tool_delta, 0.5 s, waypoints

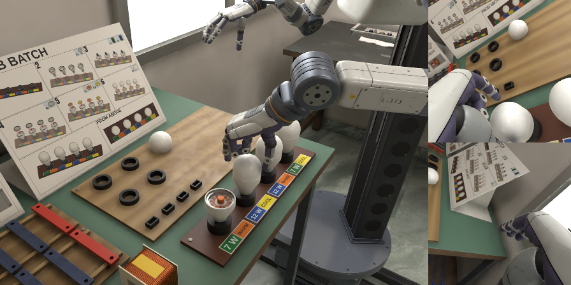R 38 371 1143, -30 94 -15, -84 -34 -43, 96, tips 15 -12 123, 21 106 124, 4 106 125, -13 107 122, -28 104 102. L 70 425 585, 0 100 0, 93 0 -38, 43, tips 15 -7 124, 15 -85 126, 6 -44 66, -10 -41 58, -22 -41 52. Base. Camera 1358, 1 55 84, 100 -1 0

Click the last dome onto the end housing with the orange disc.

R500500500t500500500r500500500 L523445456500500499501t500500500i499497500m500500509r500501506l501502507 B500500500
